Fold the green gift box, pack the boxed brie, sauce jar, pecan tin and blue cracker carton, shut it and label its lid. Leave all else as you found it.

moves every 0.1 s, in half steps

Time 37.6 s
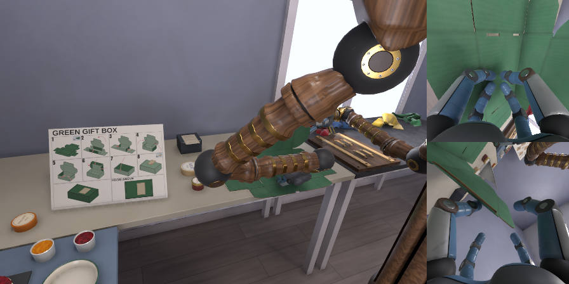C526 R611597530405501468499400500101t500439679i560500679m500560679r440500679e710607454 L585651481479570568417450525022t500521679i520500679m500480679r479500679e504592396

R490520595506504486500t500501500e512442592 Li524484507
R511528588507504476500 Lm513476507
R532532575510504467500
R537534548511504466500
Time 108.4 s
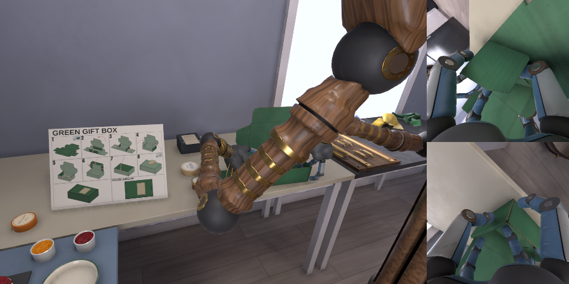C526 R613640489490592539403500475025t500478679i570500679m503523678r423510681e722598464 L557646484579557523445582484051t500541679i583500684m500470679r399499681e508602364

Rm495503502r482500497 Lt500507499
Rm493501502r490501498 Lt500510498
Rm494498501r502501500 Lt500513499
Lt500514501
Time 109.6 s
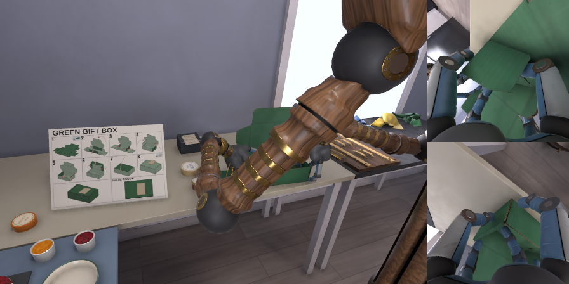C526 R613642489494591541401500485026t500478679i570500679m501523679r416511680e719600461 L557646484578558523445582484055t500545676i583501684m500470679r399500681e508602364

Rm511498496r508500501
Rm503496497
R501502499499500499500m494495499
Rt500511500m490492500
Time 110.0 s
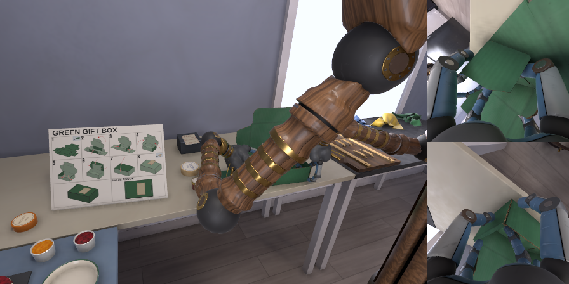C526 R613642489494591541401500486026t500478679i570500679m508523677r417511680e719600461 L557646484578558523445582484055t500545676i583501684m500470679r399500681e508602364

Rt500512499m489485493
Rt500515497m488483490
Rt500517494m489483490
Rt500519492m493484490
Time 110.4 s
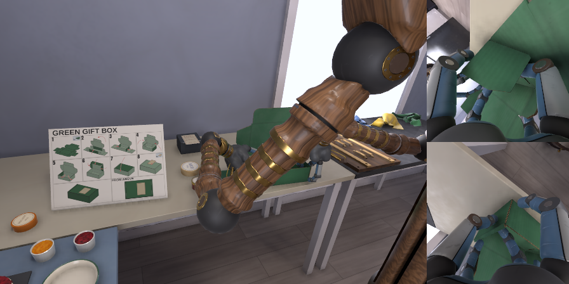C526 R613642489494591541401500485007t500487680i570500679m495514674r417514680e719600461 L557646484578558523445582484055t500545676i583501684m500470679r399500681e508602364

Rt500522489m499484490
Rt500526484m500485489
hold
hold
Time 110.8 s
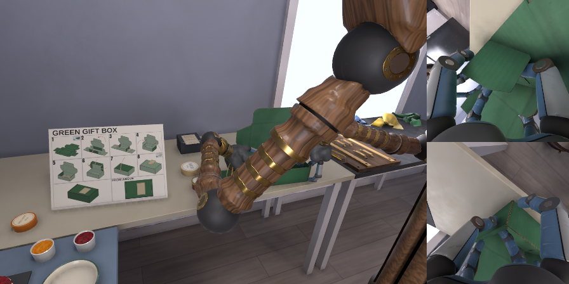C526 R614642489495591541401501485004t500491680i570500679m495514674r417516680e719600461 L557646484578558523444582484055t500545676i583501684m500470679r399500681e508602364

hold
R496504499
R496508499
R497512497
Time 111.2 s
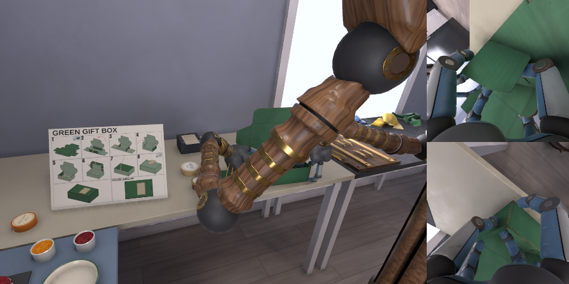C526 R614642489494591542401501485004t500492680i570500679m495515674r417517680e719600462 L557646484578558523444582484055t500545676i583501684m500470679r399500681e508602364

R496518499t500504496
R496522499t500506492
R496524499t500506492
R499526499t500512489
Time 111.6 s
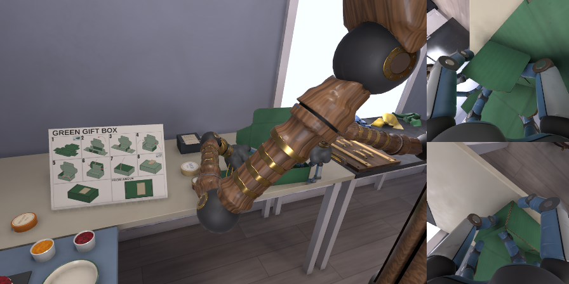C526 R613643489494590544401500485004t500488677i570500679m494512672r417515679e720600461 L557646484578558523445582484055t500545676i583501684m500470679r399500681e508602364

R501528499t500517489
R501532499t500519492
R500534500
R500534500483502497500
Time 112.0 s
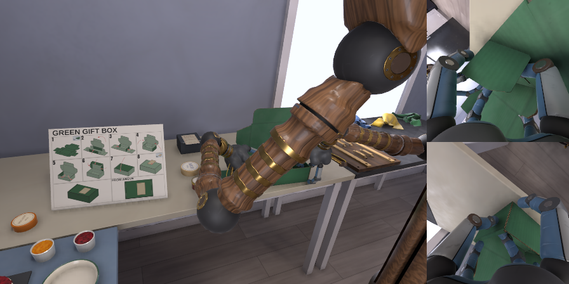C526 R613644489493589545401500485003t500490678i570500679m492512671r415516679e721600461 L557646484578558523444582484055t500545676i583501684m500470679r399500681e508602364

R499532501476502496500
R499532504472502494500
R499532507469502494500
R499532507467502493500
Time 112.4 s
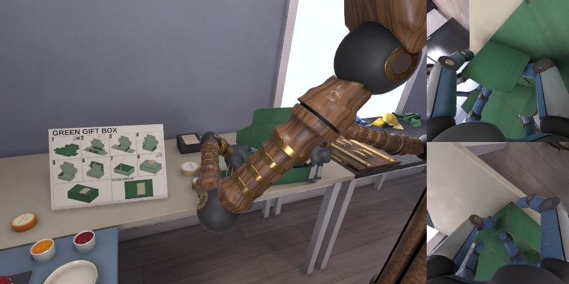C526 R613643489493591540401499485004t500489679i570500679m493513672r414516677e720600461 L557646484578558523444582484055t500545676i583501684m500470679r399500681e508602365

R500532506466502491500e473516487
Re475516489
hold
R500536506470500490500
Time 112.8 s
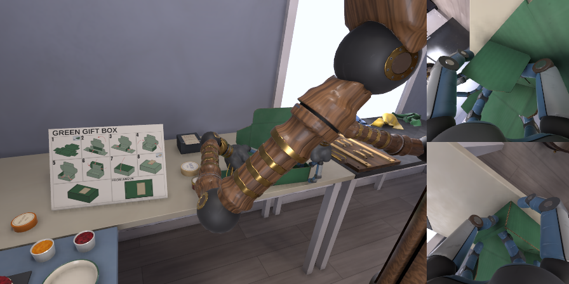C526 R613643489492592538401498485004t500489680i570500679m493513672r414516676e720601459 L557646484578558523444582484055t500545676i583501684m500470679r399500681e508602365

hold
hold
R500532506473502490500
R499526504477502491500
R500520503483502491500
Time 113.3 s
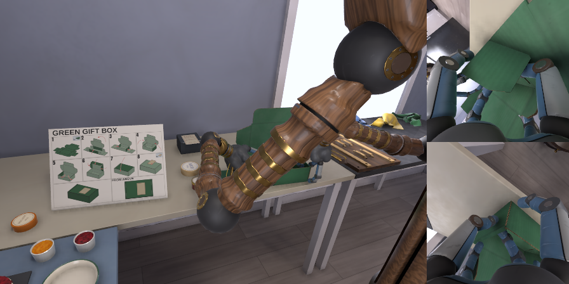C526 R613643489492592539401498485004t500489680i570500679m494513672r414516677e720601460 L557646484578558523444582484055t500545676i583501684m500470679r399500681e508602364

R500514500489502494500
R499506499493502496500
R500500497496500496500
R499496496499500499500
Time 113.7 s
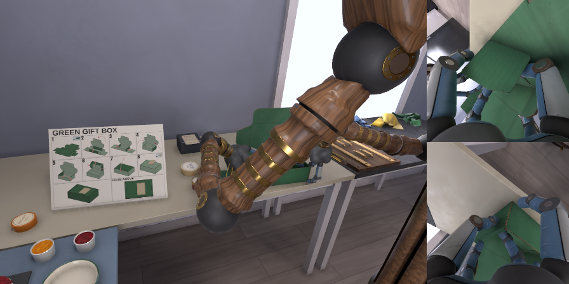C526 R613643489493590543401500485004t500489679i570500679m494513672r416516679e720600461 L557646484578558523444582484055t500545676i583501684m500470679r399500681e508602364

R499492496500502500500r507495502
R500492494500502500500
R500496497r505495501
hold
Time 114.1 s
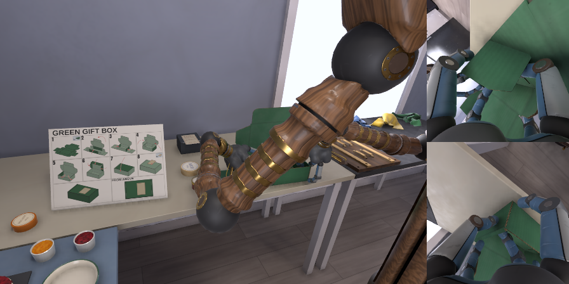C526 R613642488494589544401501485004t500489679i570500679m494513672r417516680e719600461 L557646484579558523445582484055t500545676i583501684m500470679r399500681e508602364

hold
Rt500501497i495500500m500507500r491500500
Rt500489500m501508500r495497501
Rm502508500r496495502
R501500499t500489499m503508500r497495502
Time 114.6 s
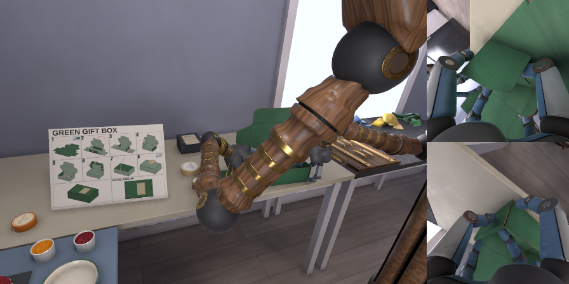C526 R613642488494590544401500485022t500480679i566500679m494521672r412512681e719600461 L557646484578558523444582484055t500545676i583501684m500470679r399499681e508602364

Rt500491500m503508500
Rt500497500m502508499r496501500
Rt500501501m500509500r493506499
Rm498507501r491509498
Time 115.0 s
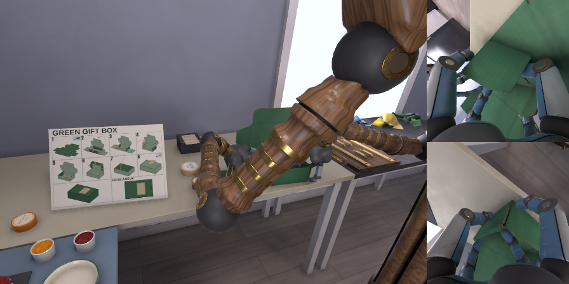C526 R613642488494590544401500486035t500476679i565500679m496531672r406513682e719600461 L557646484578558523444582484055t500545676i583501684m500470679r399499681e508602364

Rm497504502r490511496
Rm496497502r488509496
Rm496492501r487504496
Rm498492501r488497497
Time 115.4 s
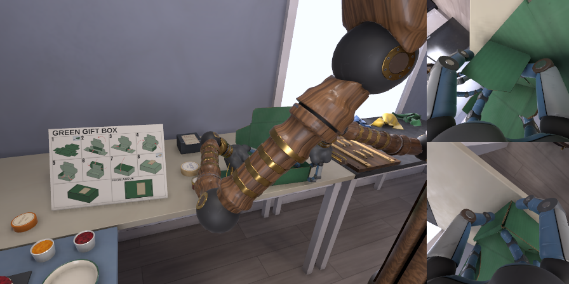C526 R613642488494590544401500486034t500477679i565500679m491530675r395520679e719600461 L557646484578558523445582483055t500545676i583501684m500470679r399499681e508602364

Rm501490500r489491498
Rm504488497r491487499
Rm507488493r496487500
Rm508494495r501493501
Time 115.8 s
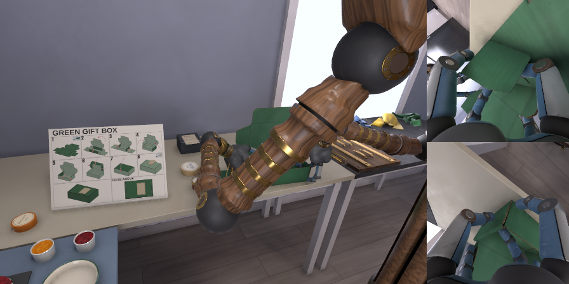C526 R613642488494590544401500486025t500477679i565500679m496521673r386505678e719600461 L557646484578558523445582484055t500545676i583501684m500470679r399499681e508602364

Rm506502498r505502502
Rm503508499r505508501
R501502499500502500500m498508500r505511501
R500508497504506501500m493510500r506513500
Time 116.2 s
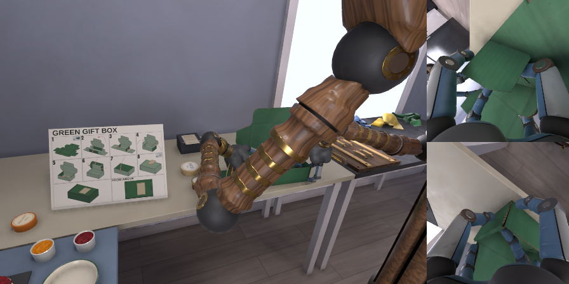C526 R613642488494589544401500487032t500477679i565500679m498528671r391512679e719600461 L557646484578558523444582484055t500545676i583501684m500470679r399499681e508602364

R499512499508510500500m488508502r506513500
R497514497508510500500m488504503r505512500 Lt500500503
R499510496506508500500m492494501r503506501 Lt500499505i492499500
R500504497m500492501r501497502 Lt500497506
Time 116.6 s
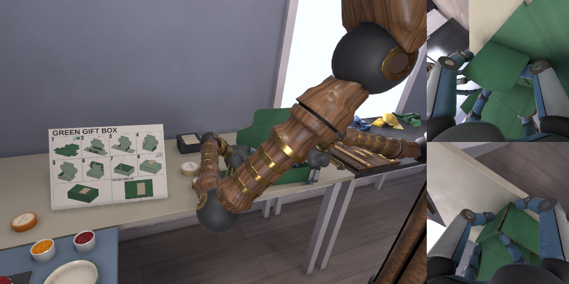C526 R613645488497587549400500494036t500477679i565500679m485532674r393523679e717602459 L556646484578558523445582484051t500540679i582499684m500470679r400498681e508602364

Rm510491501r499488502 Lt500501506i491501500
Lt500508504
Rm512495496r497493498 Lt500514501i492502500r503501501
Rm511499497r498499498
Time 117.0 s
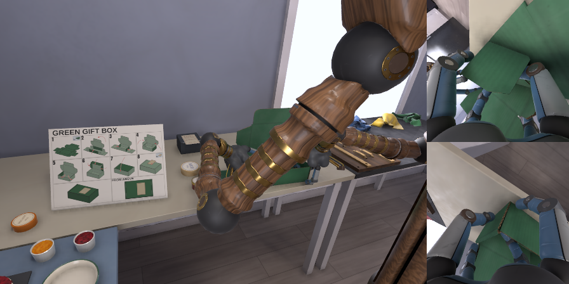C526 R613645488497587549400500494030t500477679i565500679m497527674r393511680e717602459 L557646484579557523445582484050t500540680i582500683m500470679r400499681e508602364

Rm509502498r498502499
Rm503501497r498505499
Rm494500497r499507499
Rt500507500m495492501r500507499
